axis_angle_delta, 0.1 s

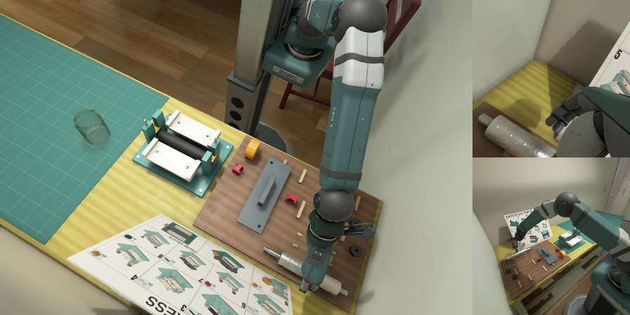R 378 -626 85, 27 11 -96, 2 -99 -11, 52, tips 16 14 124, 21 81 126, 4 80 125. Base. Camera 169 -796 790, -15 44 -89, 87 48 9

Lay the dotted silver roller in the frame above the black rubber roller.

position: 0.0 0.1 -1.4; rotation: -0.55 -0.82 -0.16 0.1; gripper: 4.3; thumb: 0.0 0.6 0.0; index: 0.0 -0.6 0.0; middle: 0.0 -0.2 0.0
base: 0.0 0.0 0.0
